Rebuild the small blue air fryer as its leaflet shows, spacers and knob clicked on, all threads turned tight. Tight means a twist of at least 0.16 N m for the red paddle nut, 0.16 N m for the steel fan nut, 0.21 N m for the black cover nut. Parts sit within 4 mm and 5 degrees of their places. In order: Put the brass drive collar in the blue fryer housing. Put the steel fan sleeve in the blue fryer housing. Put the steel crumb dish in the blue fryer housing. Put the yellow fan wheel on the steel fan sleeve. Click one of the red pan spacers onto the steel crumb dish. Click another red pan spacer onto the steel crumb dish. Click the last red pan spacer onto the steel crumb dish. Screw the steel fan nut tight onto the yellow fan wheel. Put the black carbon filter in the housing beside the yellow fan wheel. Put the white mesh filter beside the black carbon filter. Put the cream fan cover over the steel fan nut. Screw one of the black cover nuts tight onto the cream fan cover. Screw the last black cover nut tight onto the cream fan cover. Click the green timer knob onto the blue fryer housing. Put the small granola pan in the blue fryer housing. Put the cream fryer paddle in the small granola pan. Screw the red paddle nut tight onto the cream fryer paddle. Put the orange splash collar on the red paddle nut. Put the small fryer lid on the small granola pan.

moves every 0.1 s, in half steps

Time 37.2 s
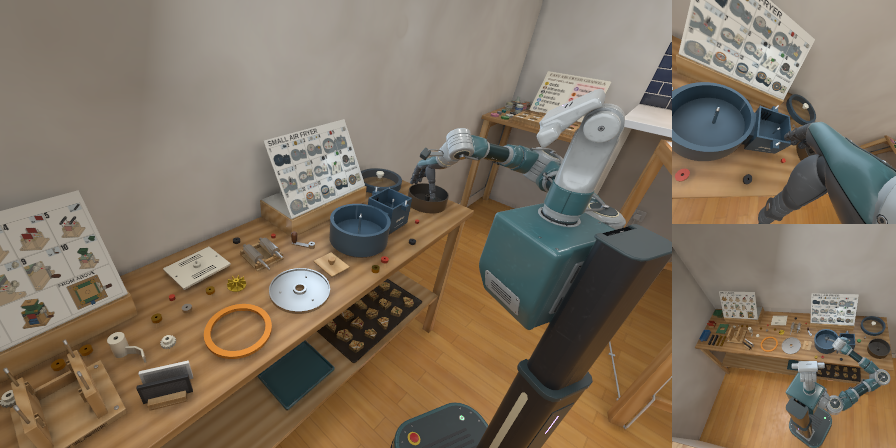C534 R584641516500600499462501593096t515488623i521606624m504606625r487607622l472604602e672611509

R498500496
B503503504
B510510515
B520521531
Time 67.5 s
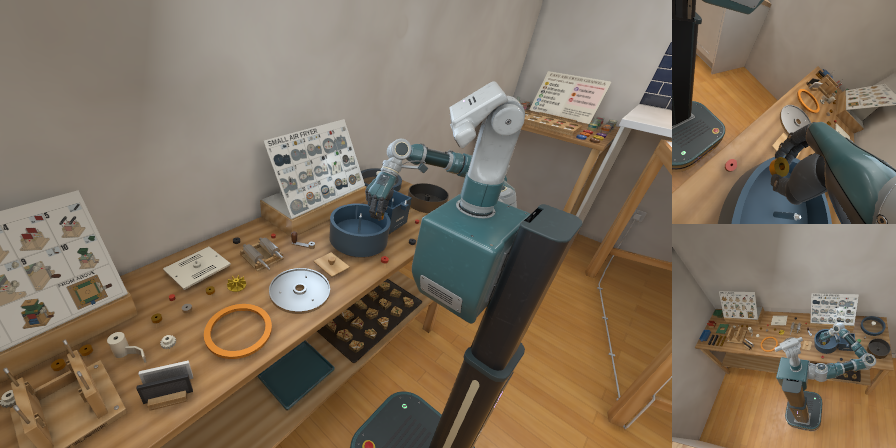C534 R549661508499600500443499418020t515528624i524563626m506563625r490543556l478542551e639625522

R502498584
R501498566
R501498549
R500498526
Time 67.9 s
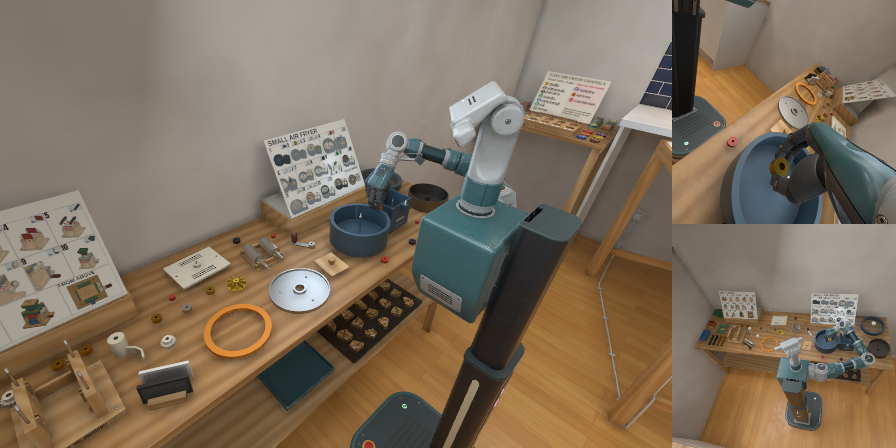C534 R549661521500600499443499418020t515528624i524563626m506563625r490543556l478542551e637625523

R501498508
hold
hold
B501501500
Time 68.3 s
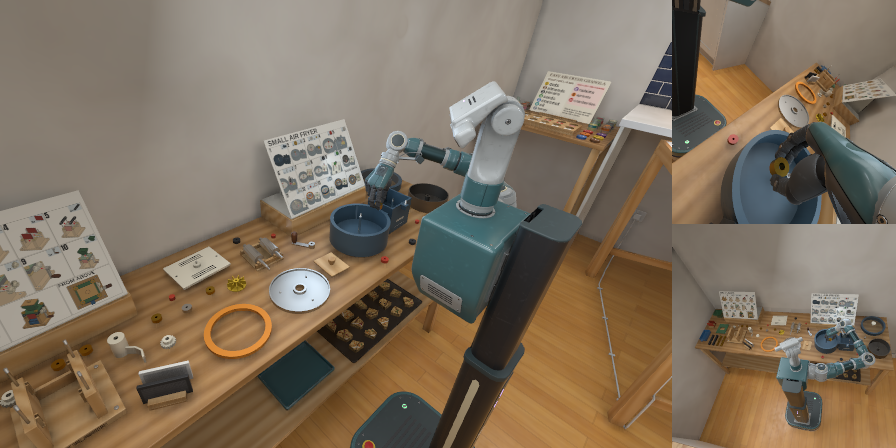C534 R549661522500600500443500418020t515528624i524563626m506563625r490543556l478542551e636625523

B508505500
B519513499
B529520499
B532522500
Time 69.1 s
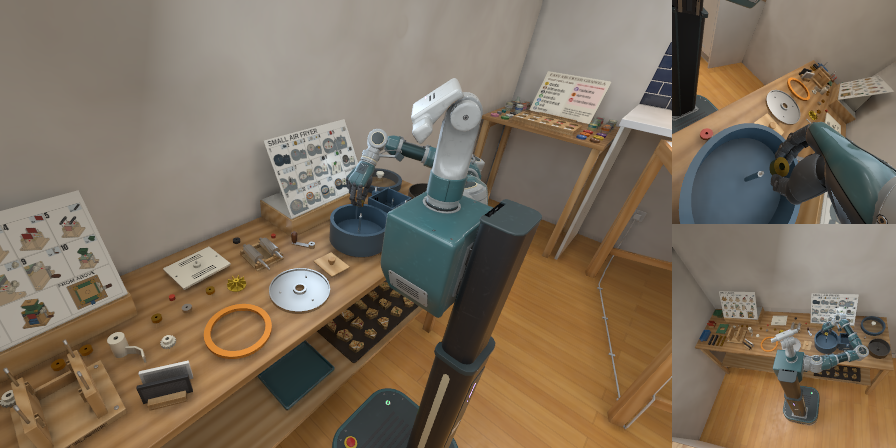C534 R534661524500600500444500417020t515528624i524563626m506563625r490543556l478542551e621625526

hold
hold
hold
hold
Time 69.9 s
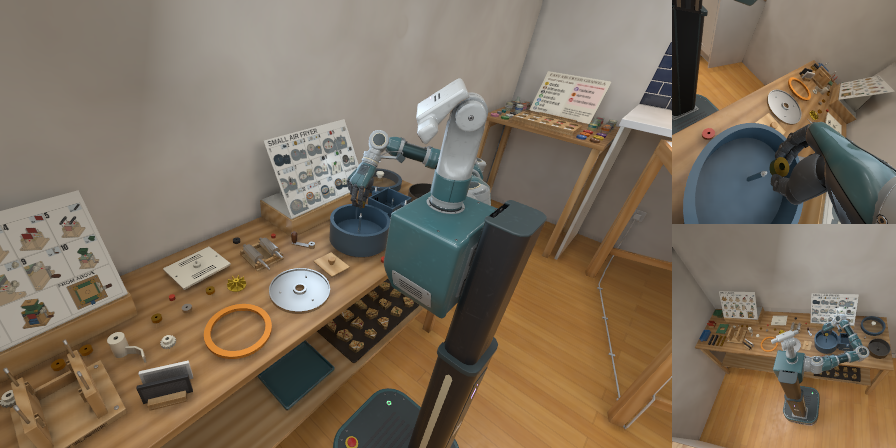C534 R534663524500600500444500417020t515528624i524563626m506563625r490543556l478542551e621626526

R504540498
R504540498498500501500
R503532497
R503522497
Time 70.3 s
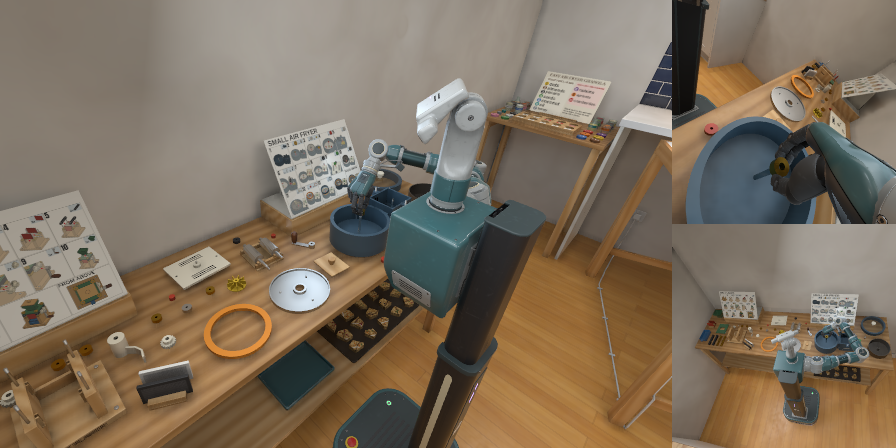C534 R535670524499600498444498417020t515528624i524563626m506563625r490543556l478542551e622628525

R501510497
hold
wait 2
R498500496
R498504496499500498500
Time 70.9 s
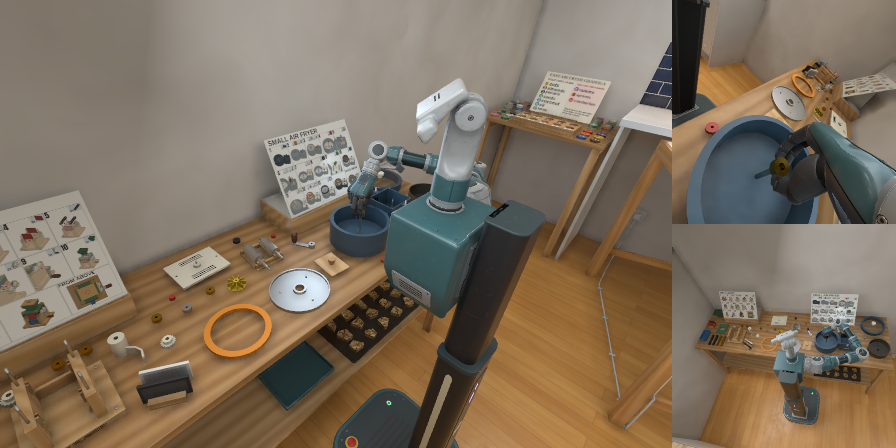C534 R535672525499600498444498417020t515528624i524563626m506563625r490543556l478542551e622628525

R498508496
R498508496
R498508496
R501506497
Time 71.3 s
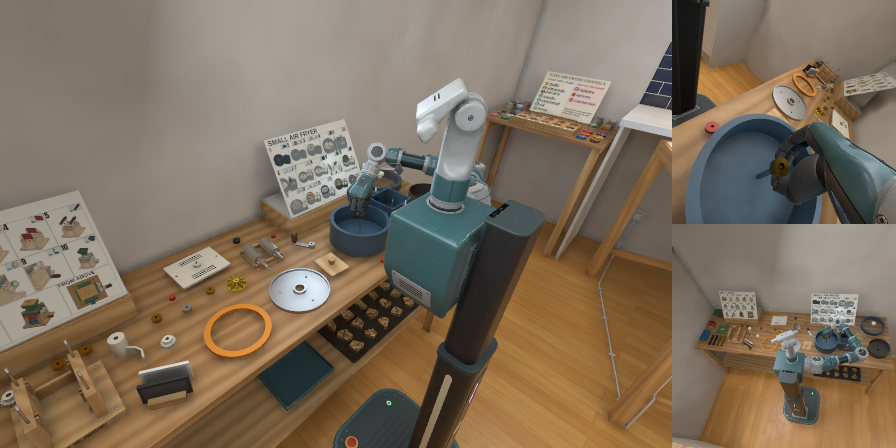C534 R534673524500600498444498417020t515528624i524563626m506563625r490543556l478542551e622629525

R501506497t501517495i498490496
R501508497
hold
hold
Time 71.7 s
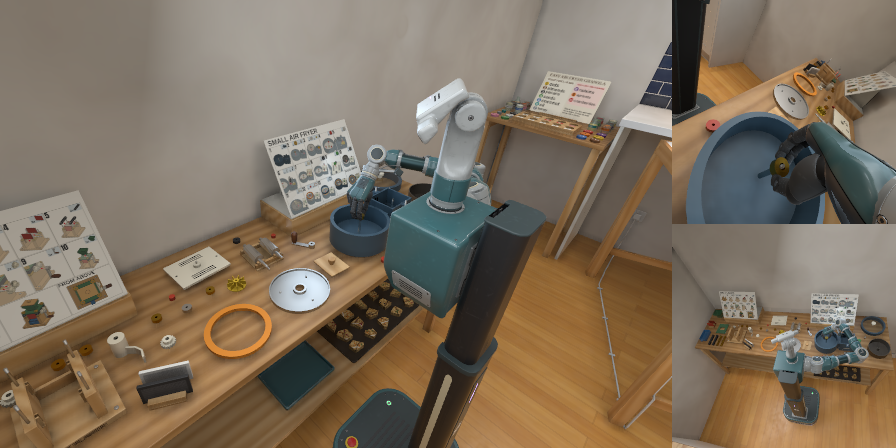C534 R534675524500600498444498417020t515528624i524563625m506563625r490543556l478542551e622630524

hold
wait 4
R501514497
R501530497
R501542497
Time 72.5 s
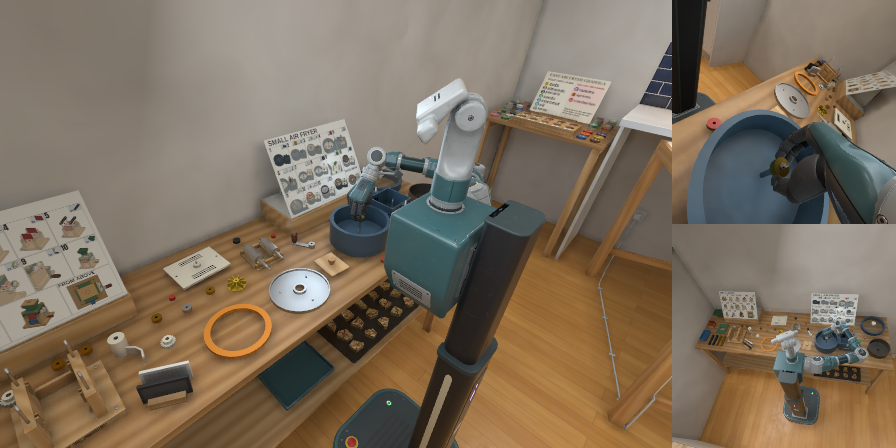C534 R535678524500600498444498417020t515528624i524563625m506563625r490543556l478542551e622631524

R501544497
R501548497
R501546497
R501538497
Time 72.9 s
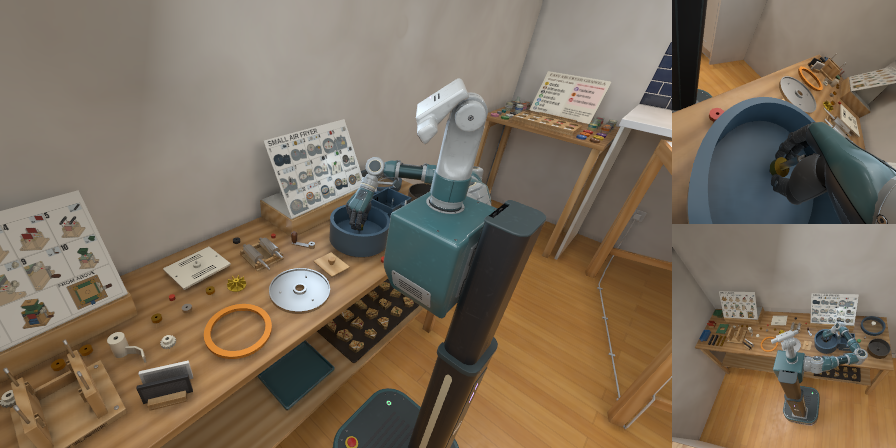C534 R535688524500600498444498417020t515528624i524563625m506563625r490543556l478542551e622634524

R501526497e498500501
R501514497e500498500
hold
hold
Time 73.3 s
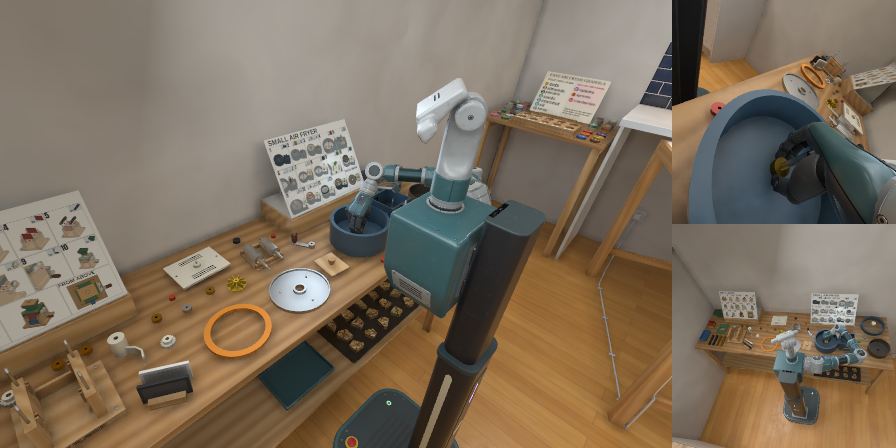C534 R535692524500600498444498417020t515528624i524563625m506563625r490543556l478542551e622634524

hold
Rt501509498i499495499m500496498
Rt500499500i500499500m500499500
Ri500501500m500501500
Rt500498500i500501500m500501500
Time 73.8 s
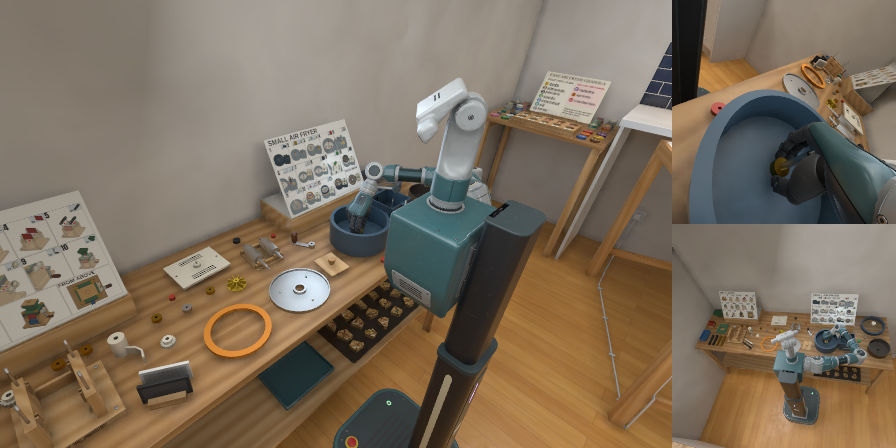C534 R535692524500600498444498417022t514527624i524564626m506564626r490543556l478542551e622634524

Rt500498500i500502500m500502500
Rt500497500i500503500m500503500
Rt500493500i500507500m500508500r500498504l500499503
Rt501492500
Rt501492500m500504500r500498507l501498506
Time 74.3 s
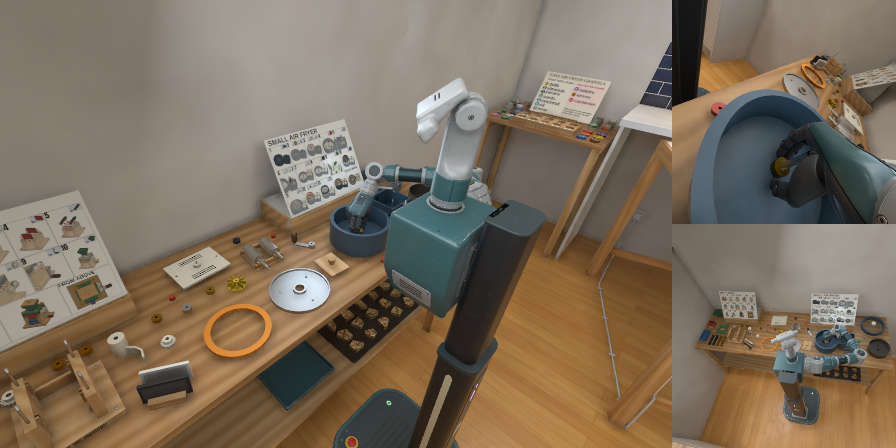C534 R535692524500600498444498417034t514522624i524571626m506572626r490541558l478541553e622634524

Rr500500504l500499504
R498490496r500500504l500500502
R498474496r500500502l500500502
R499448498t500502501r500500502
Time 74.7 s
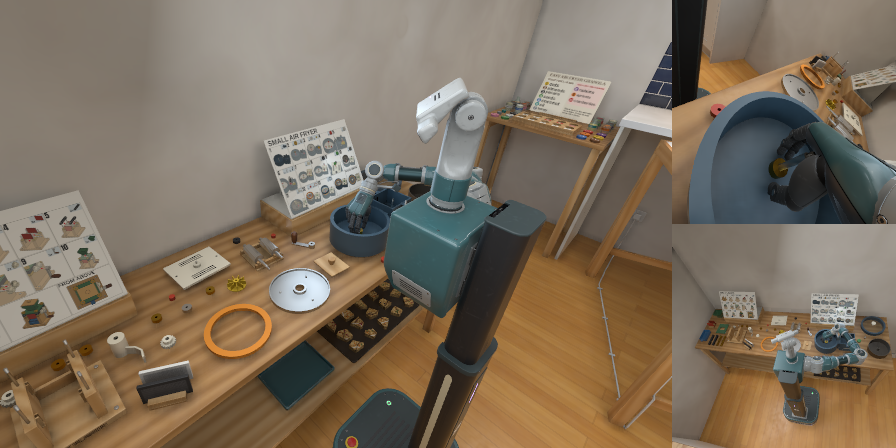C534 R535690524500600498444498417040t515517624i524572626m506572626r490541563l478540557e622634524

R501426497t500504501r500500502
R500410496t500504500l500500502
R500404496r500499501
R501410497r500499501l501500501
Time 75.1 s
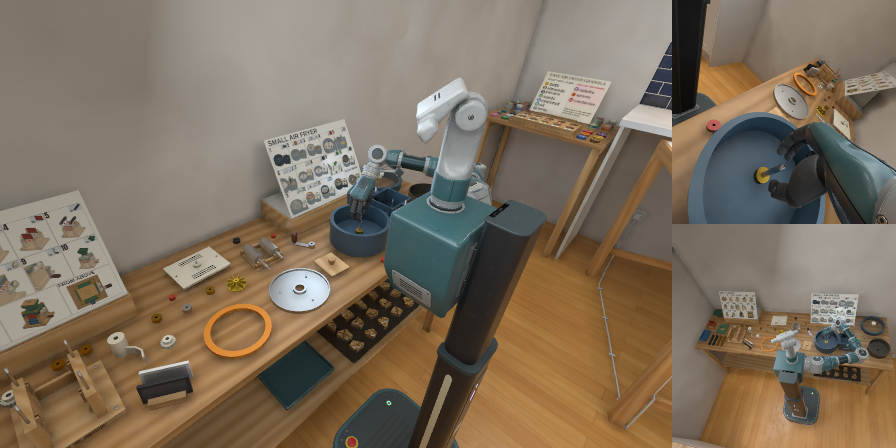C534 R535672524500600498444499417036t515521624i524572626m506572626r490541565l478539559e622629524

R500426496
R498450496
R499476498
hold
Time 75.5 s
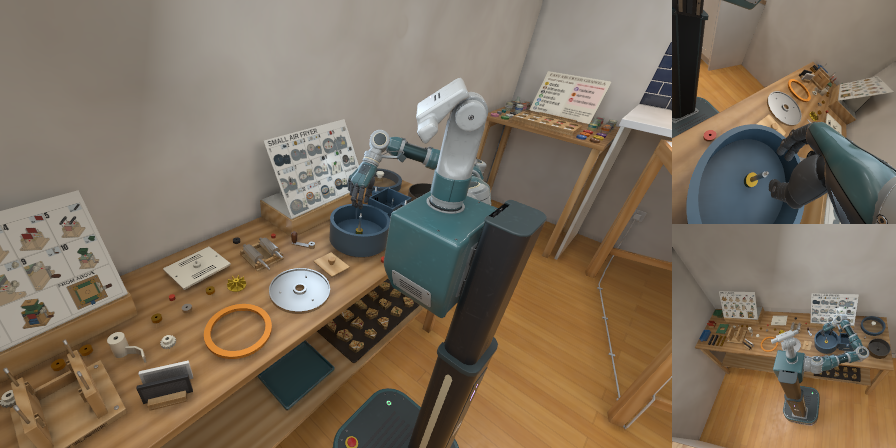C534 R535661524500600498444498417036t515521624i524572626m506572626r490540566l479539559e621626525

R501500497
hold
R506498509500502500500t500501500i500499500m500499500e506492500
R516498530501508502500t500507499i500496499m500496499r500500499l500500499
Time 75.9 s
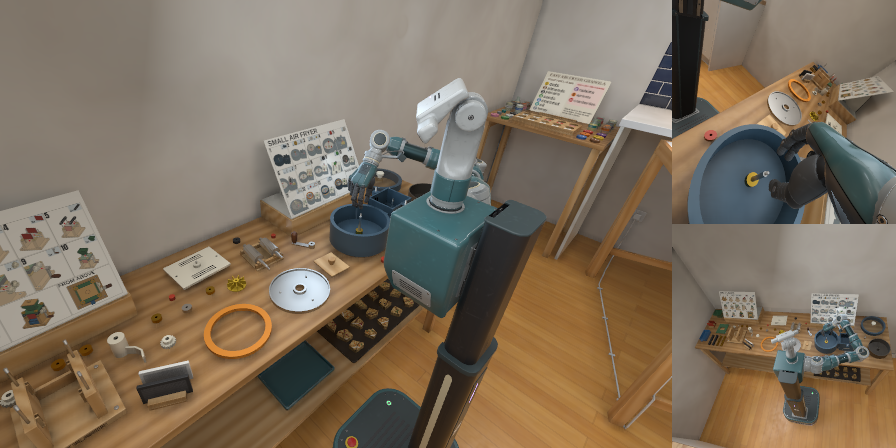C534 R535662525500600498444498417036t515521624i524572626m506572626r490540566l479539559e622626525

R531496554503516501500t500501500i500498500m500499500r499500500l500499500
R543498575503524501500t500507499i500496499m500496499r500500499l500500499
R548498586503532503500t500498500i500501500m500501500r500500501l500500501
R549498588504536505500i500501500
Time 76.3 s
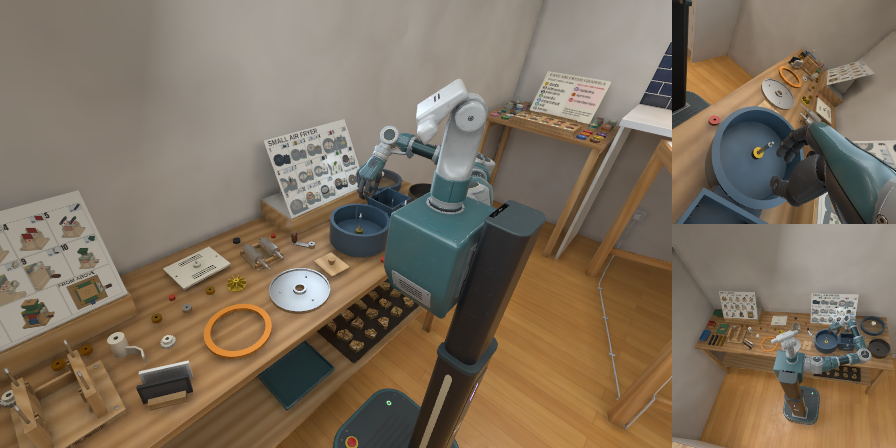C534 R543661540499600499431499428027t515527624i524568625m506569625r490540565l479539559e628624523

R545498585505538502500t500497501
R543498580505538502500
R542498576505538502500
R540498572505538502500
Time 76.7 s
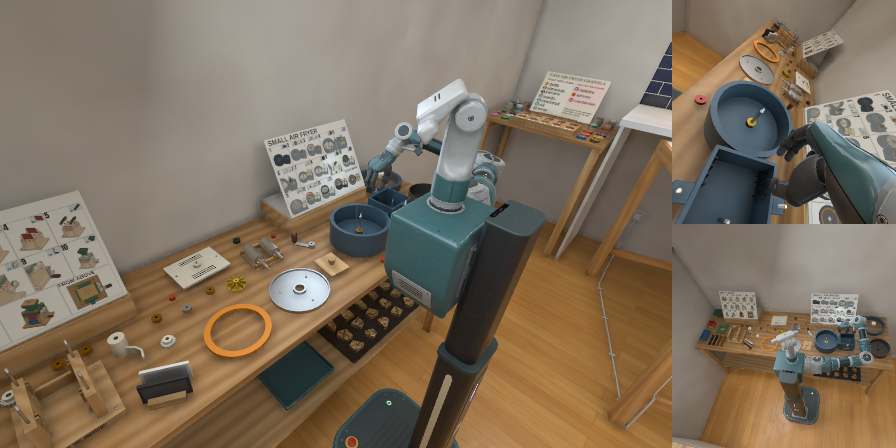C534 R552661558497600503414499449032t515524625i524570625m506571625r490540566l479539560e634622520

R539498570505538502500
R539498569507538501500e515486494
R539498569506538500500
R536498567506538500500
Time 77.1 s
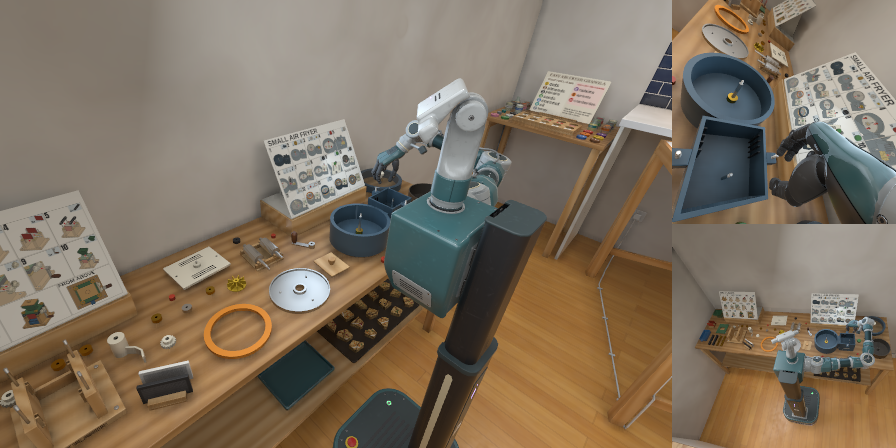C534 R561661574498600507403499475032t515524625i524570625m506571625r490540566l479539560e638620519

R536500567506538500500
R539500569506538500500
R540502572506538500500
R539508575506538500500
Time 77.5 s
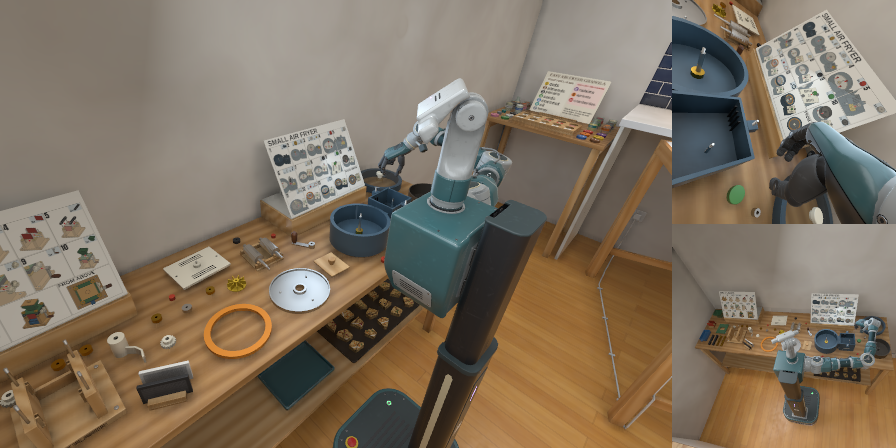C534 R569662589500599511400500503032t515524625i524570625m506571625r490540566l479539560e638620519

R538522573506538500500
R537542571506538500500
R530568557506536498500
R517592532506532498500
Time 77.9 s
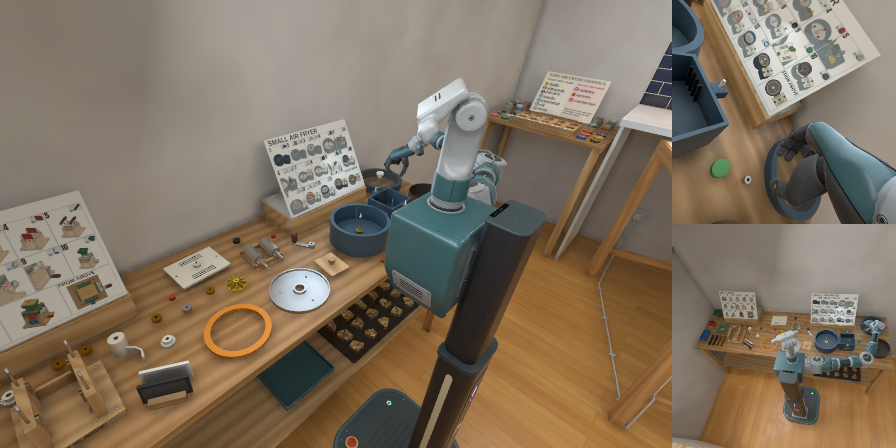C534 R577670605504599514405500530032t515524625i524570625m506571625r490540566l479539560e635622520

R505598511504524498500
R500590500504514498500
R498572496e490518502
R500554494502502499500
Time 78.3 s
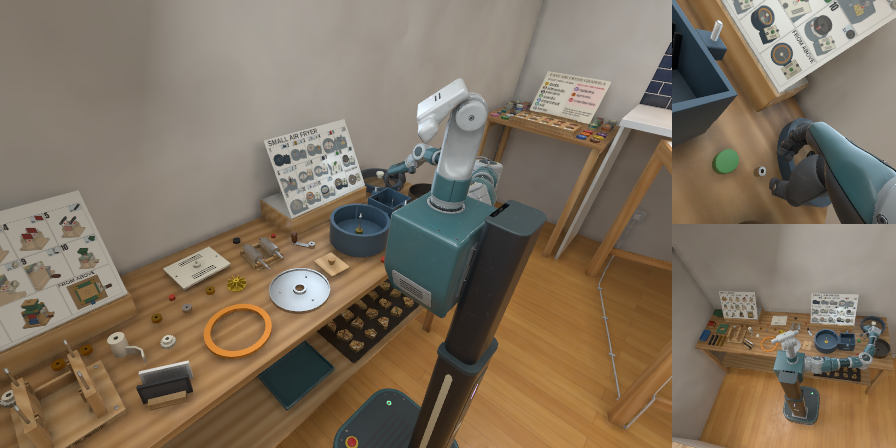C534 R578689607507599515409501541032t515524625i524570625m506571625r490540566l479539560e634627520

R498530496
R498514494
R498500496
hold
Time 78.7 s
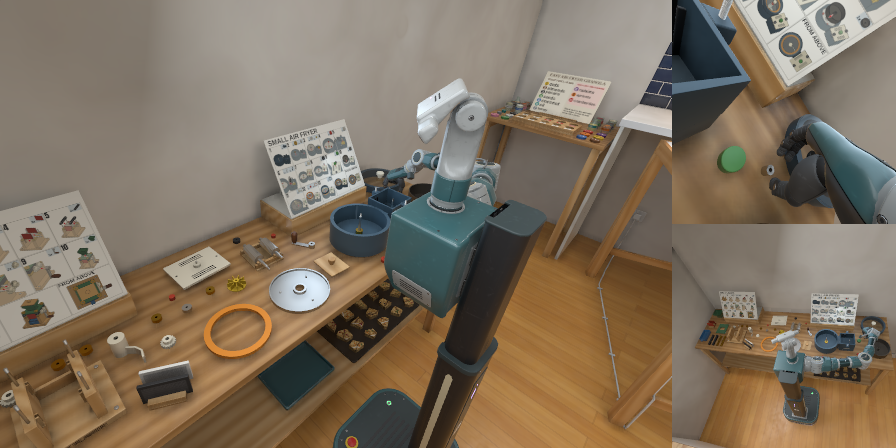C534 R578694607507599515409500541032t515524625i524570625m506571625r490540566l479539560e633628520

hold
hold
R503516497
R505534496
R502540495
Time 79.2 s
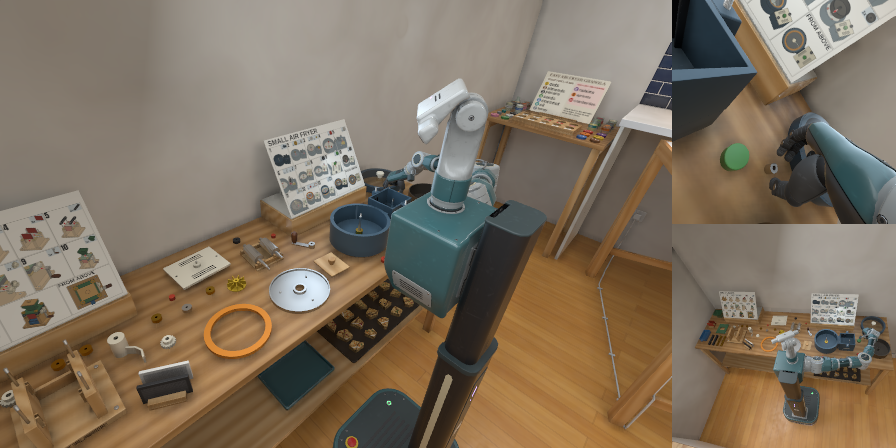C534 R578697606507599515409500541032t515524625i524570625m506571625r490540566l479539560e633629520

R500530496
R500516496
hold
hold
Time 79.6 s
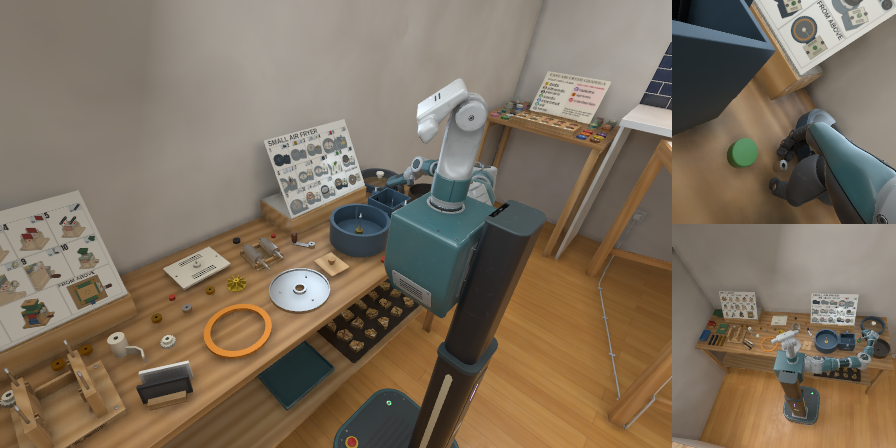C534 R578702606507599515409500541032t515524625i524570625m506571625r490540566l479539560e632631520

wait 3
R498496496
hold
R498496496
hold
hold
Rt500504500i500498500m500498500
Rt500506500i500496500m500495500
Ri500496500
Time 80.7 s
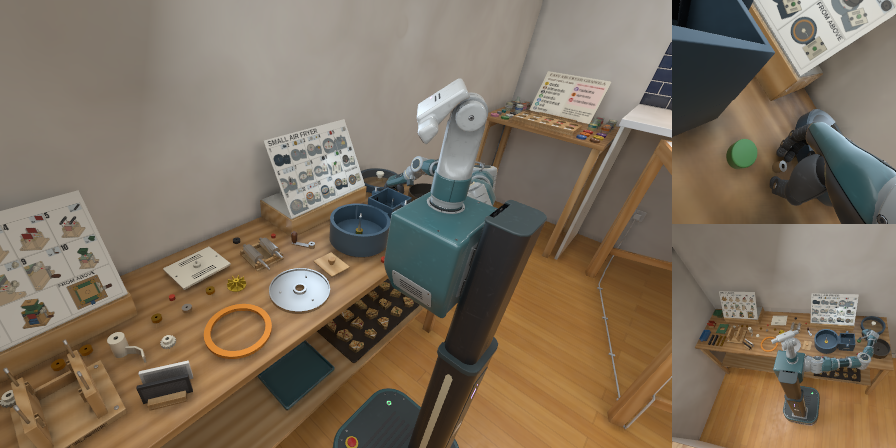C534 R578701606507599515409500541027t515527625i524569625m506569625r490540566l479539560e632631520

Rt500505500i500496500m500495500
Rt500504500i500496500m500495500
Rt500504500i500496500m500495500
Rt500505500i500496500m500495500
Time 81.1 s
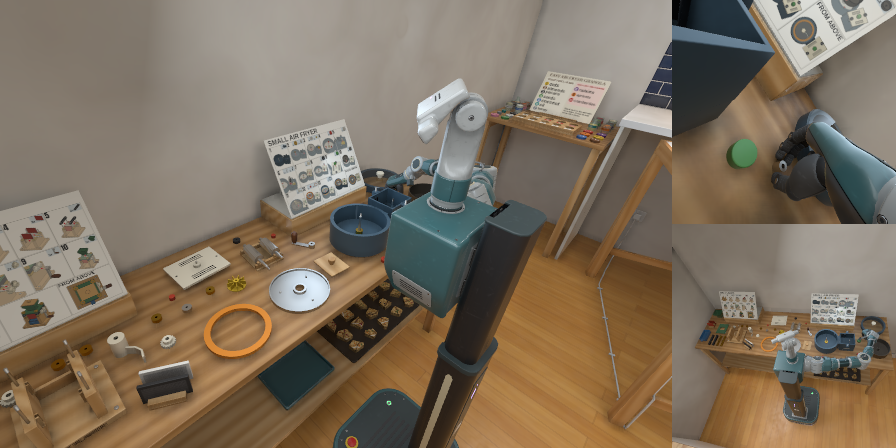C534 R578701606507599515409500541016t516532625i524564625m506562625r490540566l479539560e632631520

Rt499505500i500496500m500495500
Rt499505500i500496500m500495500
Rt500501500i500495500m500498500
Rt500500499i500495500m500500499
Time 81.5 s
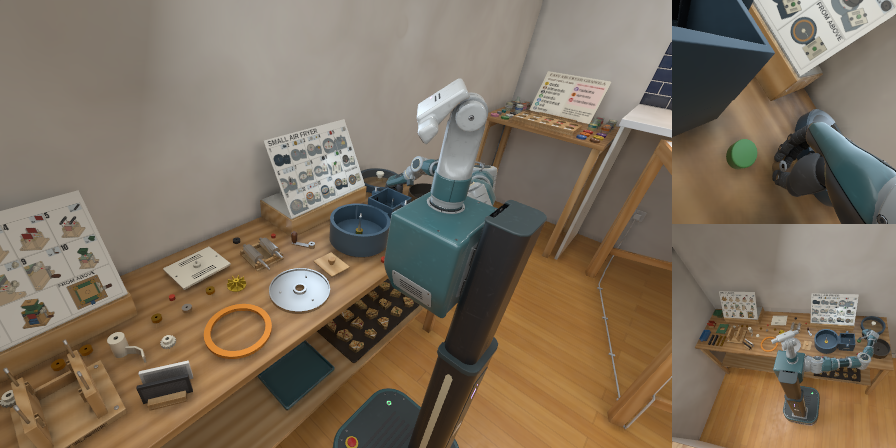C534 R578701606507599515409500541009t515535625i524560626m506559626r490540566l479539560e632631520

Rt501508497i499498499m500497498r500500499l500500499
Rt501515495i499497498m500494497r500500497l500500497
Rl501500497
R499494498i499495498m500494498r500500497
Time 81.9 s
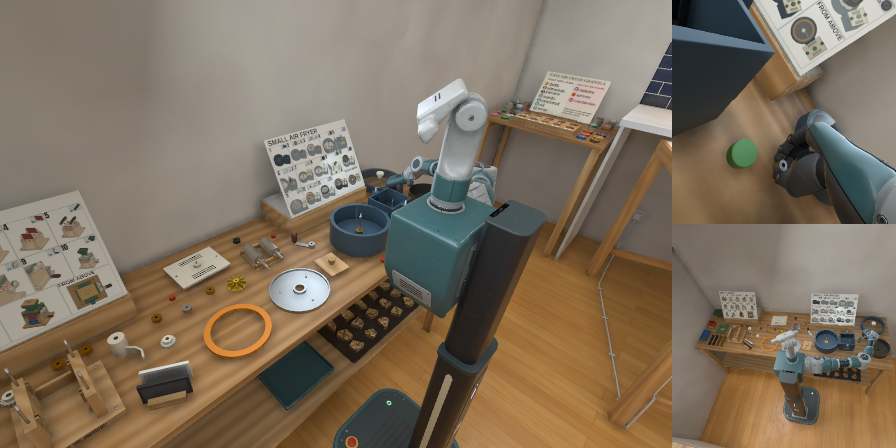C534 R578701606507599515409500541007t516537624i524560625m506559625r490540564l479539558e632631520

R498478496t500511497m500493498r500500497l501501497
R498458496r500500497
R500430496r500500497
R500410496r500500497l500500498
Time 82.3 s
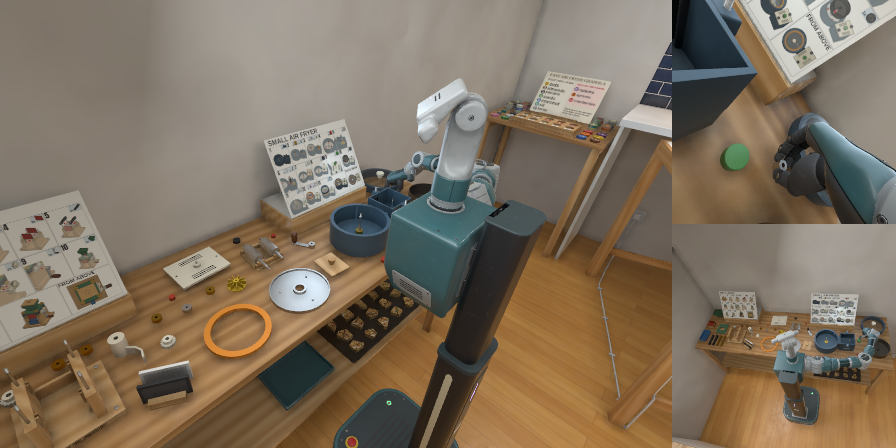C534 R578694606507599515409500541007t515537624i524559625m506558626r490540561l479540555e634628520

R501392497
R500388494498498501500r500501497l500500498
R497390477498488501500
R495400455500476500500
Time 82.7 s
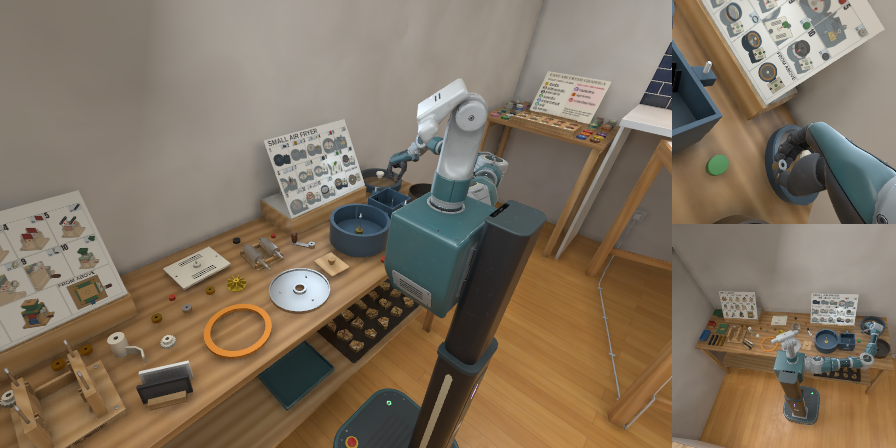C534 R578671605507599515408500538007t515537624i524559625m506558626r490541558l479540553e637622519

R489424431500468500500t501512496i499494498r499501499l500501499
R485450411500464500500t501514495i498493498m499493496
R484476401499460498500t501516494i498492497m499492496r500501499l500501499
R484492396499460498500r500501499l500501499
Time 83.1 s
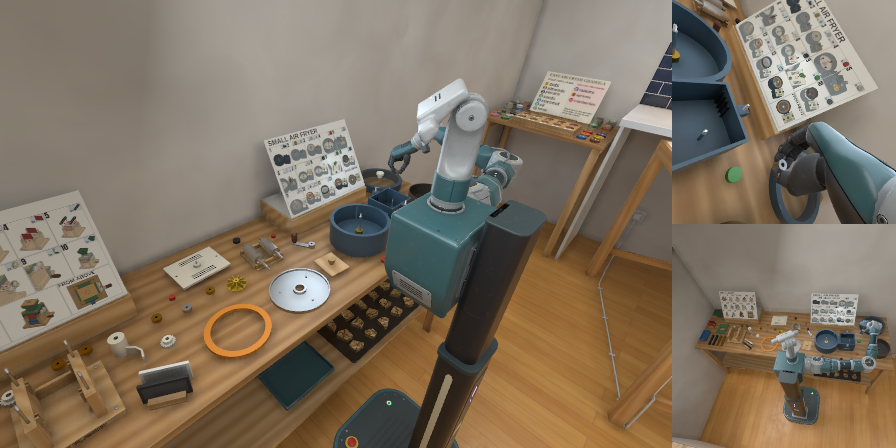C534 R575659589503598517401501514006t515538624i524559625m506557625r490541557l478541552e645617514

R481504394498464501500r500502499
R481512394498468501500
R484526407498478501500
R488536427498488501500
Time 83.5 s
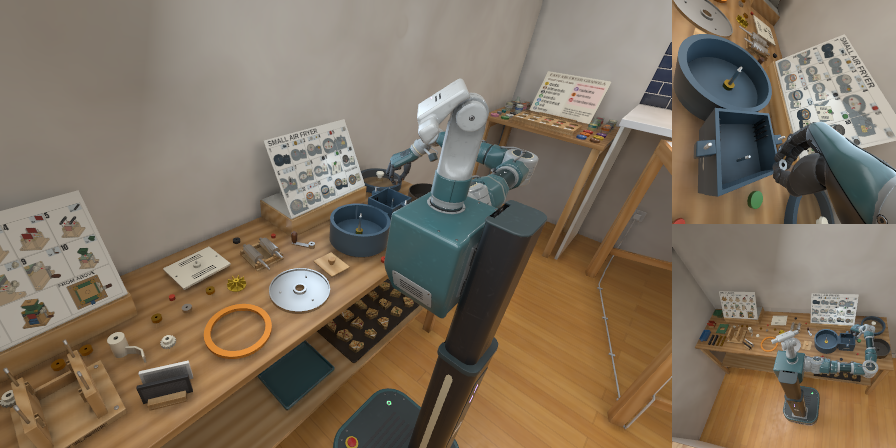C534 R571662568500598517400501492006t515538624i524559625m505557625r490543556l478542551e653612508

R493542455
R497538482t500510496i499494498m501494497
R498522494
R498506496500500500500
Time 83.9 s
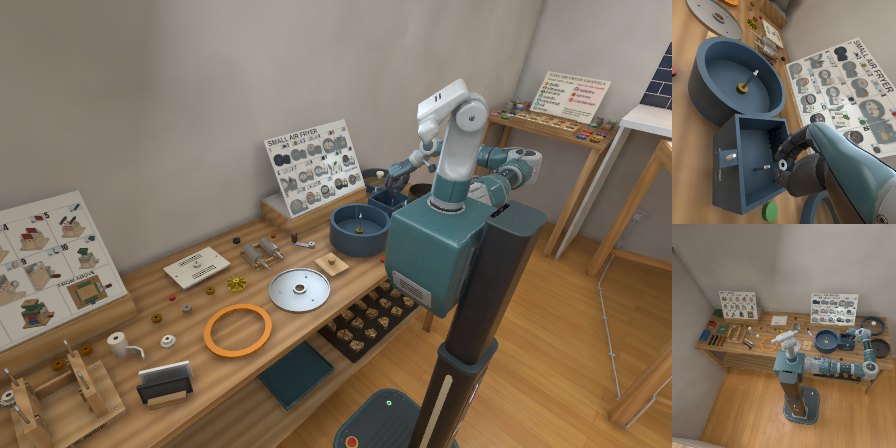C534 R570669563499599516401501490007t515537624i524559625m506557625r490543556l478542551e654611506

Rm499495498
hold
R501500497
R499506498492500501500
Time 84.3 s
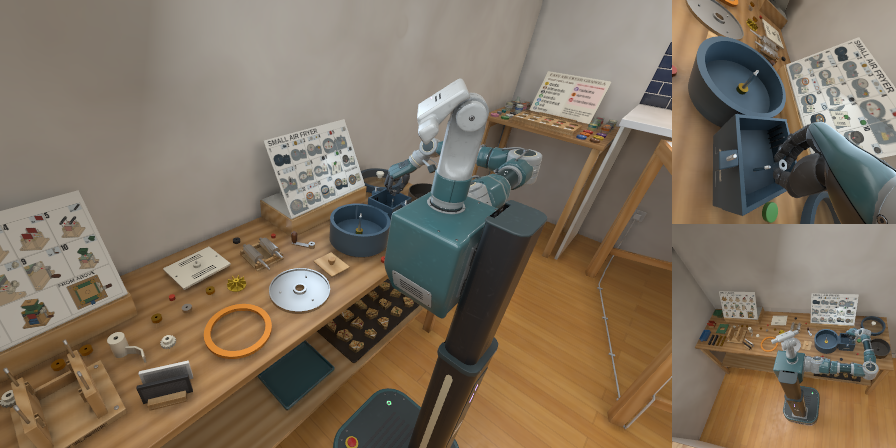C534 R571669563499599516401501490006t515537624i524559625m505558625r490543556l478542551e655611506

R498512501484500504500
R498514501483500505500
R498510501486500503500
R498504496
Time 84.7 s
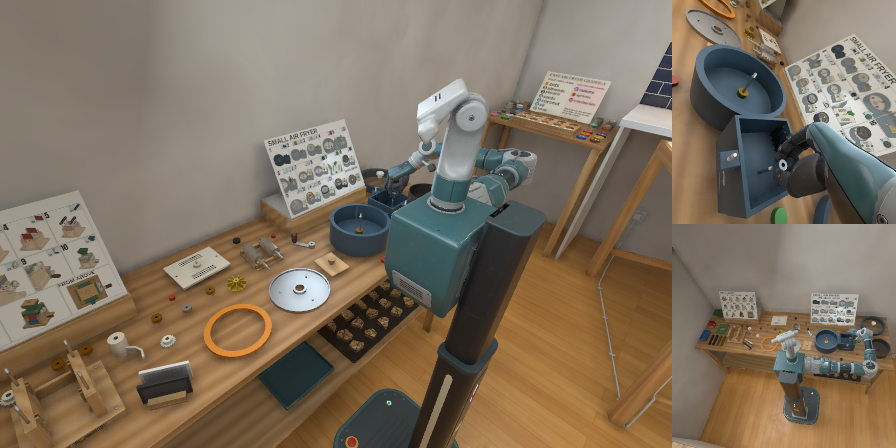C534 R570672563496600505401497490006t515537624i524559625m505558625r490543556l478542551e652613508

hold
hold
hold
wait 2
R501500497
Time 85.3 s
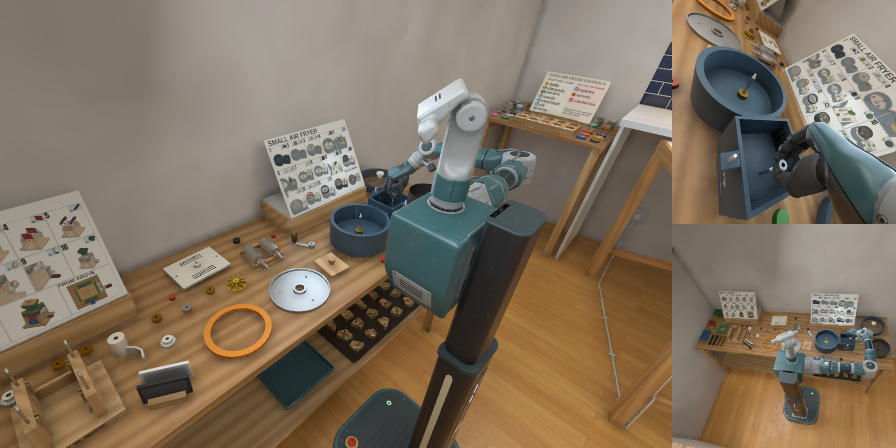C534 R570672563496600505401497490006t515537624i524559625m505558625r490543556l478542551e652614508

hold
hold
R499498498
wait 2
R501500497
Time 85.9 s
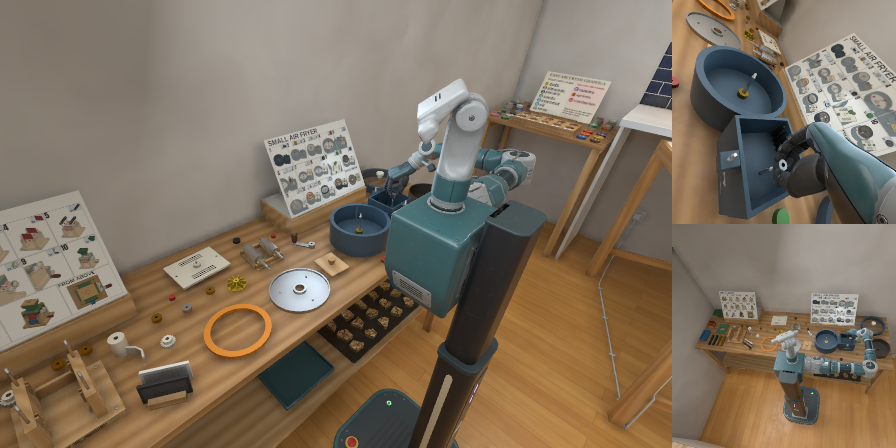C534 R570672563496600505401497490006t515537624i524559625m505558625r490543556l478542551e652614508

R500504496
R500508496501500502500
R498510496
R499510498
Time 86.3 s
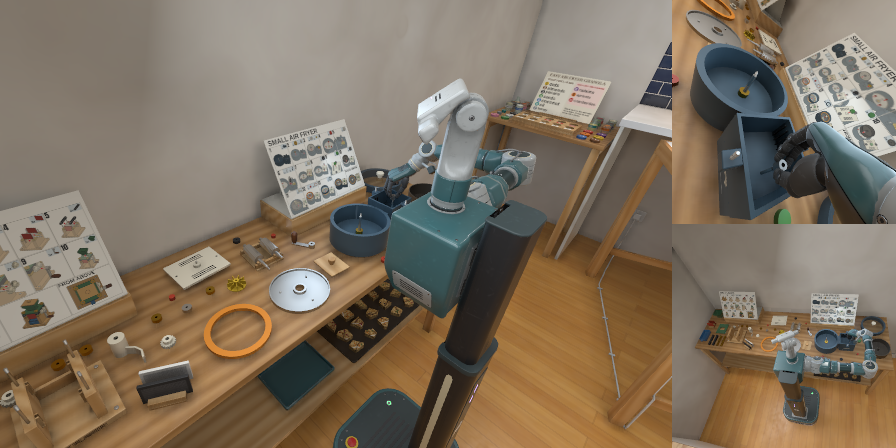C534 R570674563495600505401496490006t515537624i524559625m505558625r490543556l478542551e652614508

R499510498
R501508497
R500508496
R499508498
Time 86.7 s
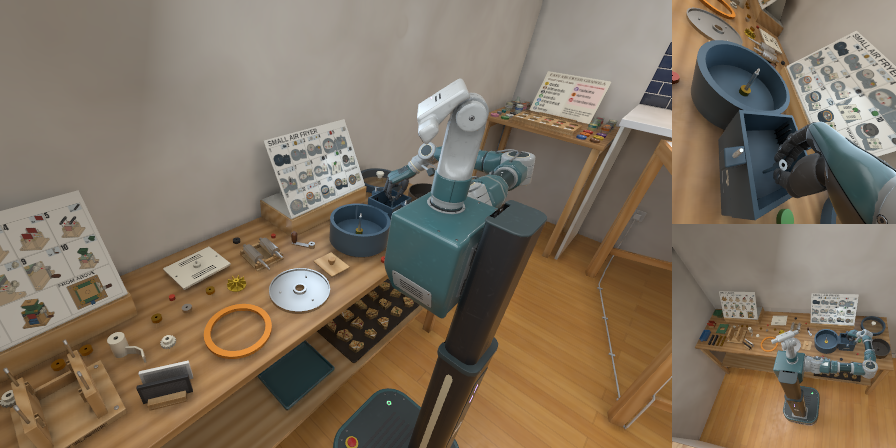C534 R570677563495600505401496490006t515537624i524559625m505558625r490543556l478542551e652614509

R499508498
R499506498
hold
hold
Rt500511497m500494497
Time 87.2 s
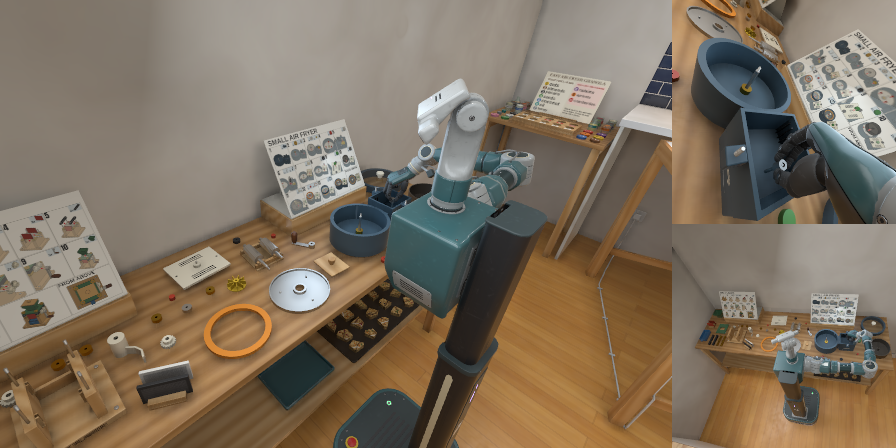C534 R570678563495600505401496490006t515537624i524559625m505558625r490543556l478542551e652614509

Rt500513496i499493498m500493497
R501508497t500516495i498492497m500492496
R501524497
R500534496
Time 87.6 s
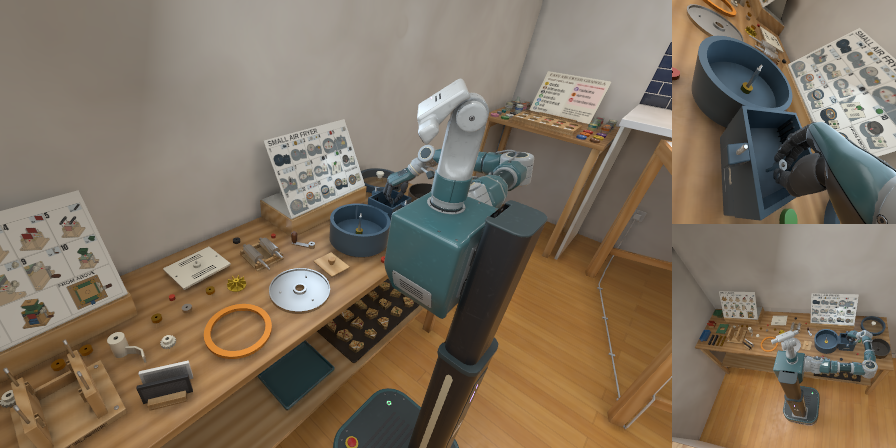C534 R570680563495600505401496490006t515538624i524559625m505557625r490543556l478542551e651615509

R498532496t500510496i499494498m500494497
R499520498
R499508498
Rt500511497
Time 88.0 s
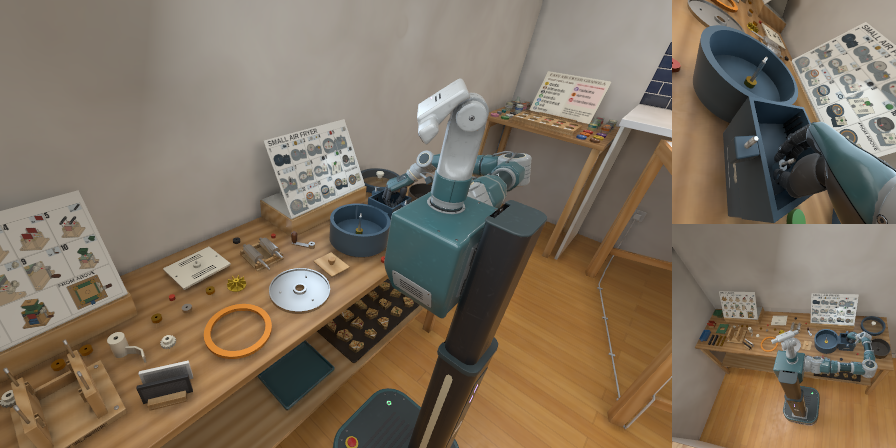C534 R570685563495600505401496490006t515537624i524559625m505557625r490543556l478542551e651616510

hold
hold
Rt500505498i499497499m500497499
Rt500500499i500499500m500499500
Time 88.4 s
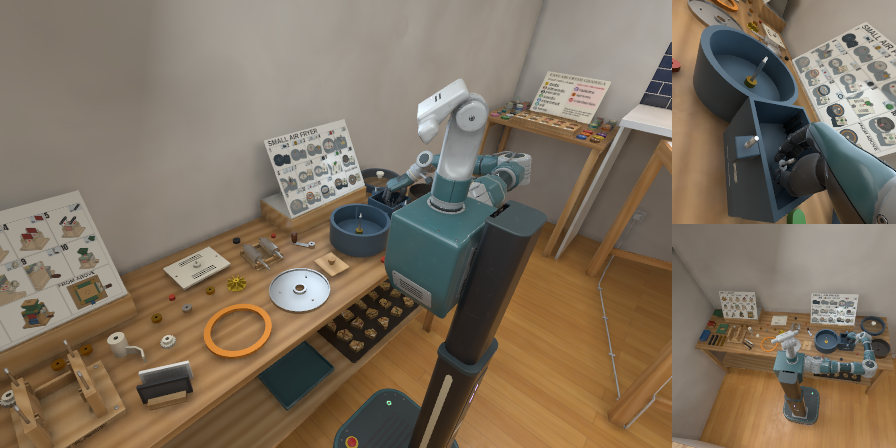C534 R570685563495600505401496490007t515537624i524559625m505557625r490543556l478542551e651616510

Rt500499500i500501500m500501500
Rt500499500i500502500m500502500
Rt500498500i500503500m500503500
Rt500497500i500503500m500503500
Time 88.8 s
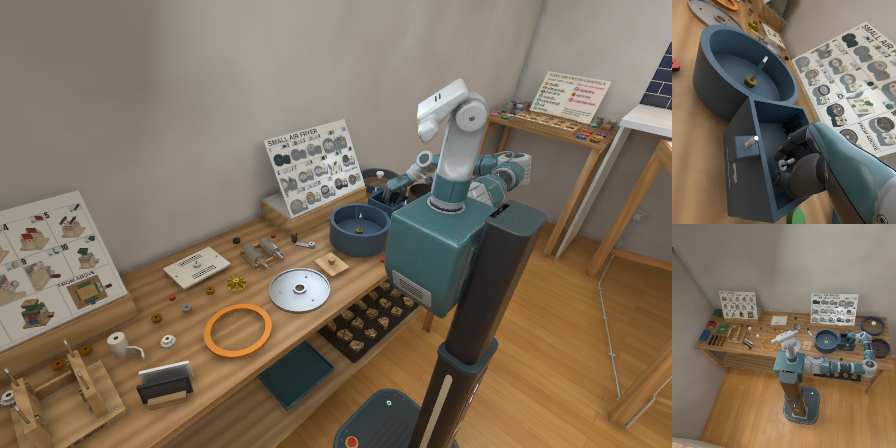C534 R570685563495600505401496490011t515535624i524561625m505559625r490543556l478542551e651616510

Rt500493500i500506500m500505500r500498504l501498502
Rt500492500i500504500m500505500r500499503l500499503
Rt500492500i500502500m501504500r500498507l501498506
Rt499493500i500499500l500500504
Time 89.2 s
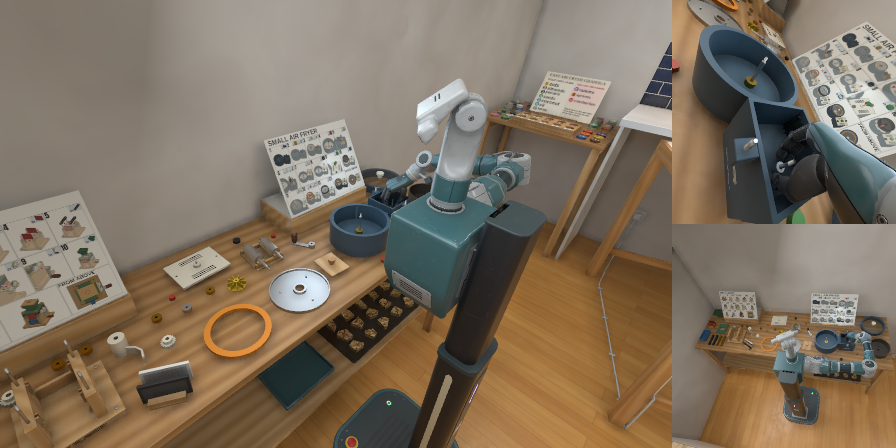C534 R570685562496600505401496490021t516530624i524566625m506565625r490542560l478541554e651616510

R504492498r500500504l500499502
R504480498r500500502l500500502
R504462498r500500502
R501444497
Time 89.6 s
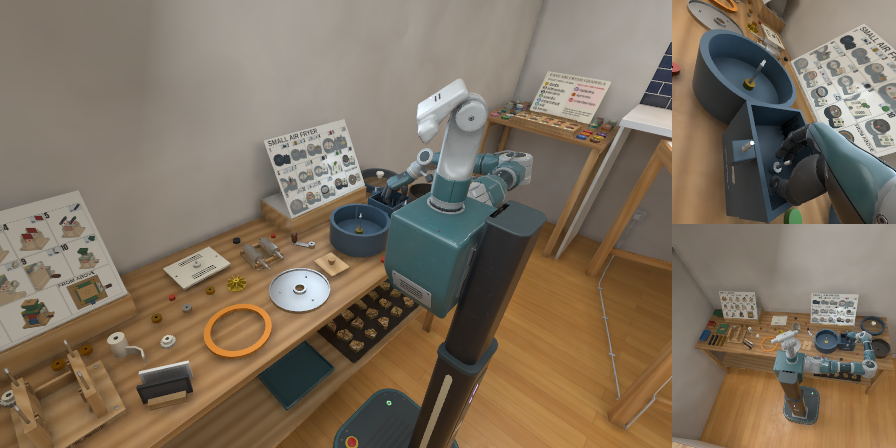C534 R570681562496600505401496490024t516526624i524565625m506565625r490541564l478540558e651615509

R499428498t498499500r500500502l500500501
R498424496t499501500r500499501l500500501
R498428496t500503500
R500440496t501503500
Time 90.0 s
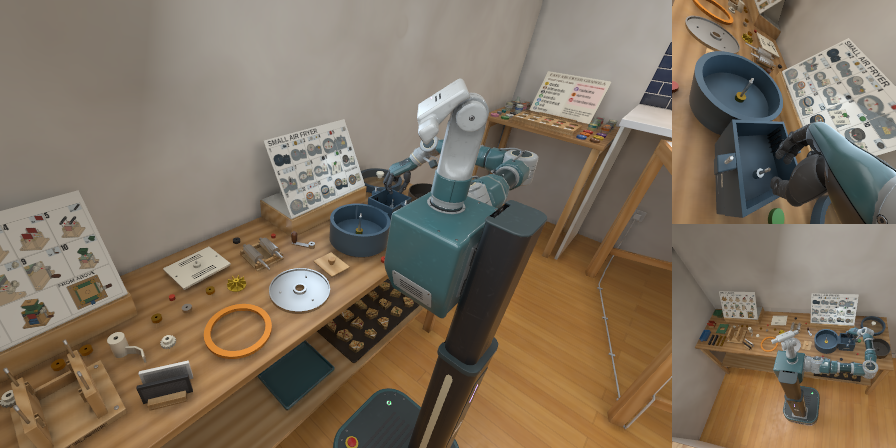C534 R570667563495600505401496490025t514526624i524565625m506565625r490540566l478540559e653613508

R500458496l501499501
hold
R499494498
hold
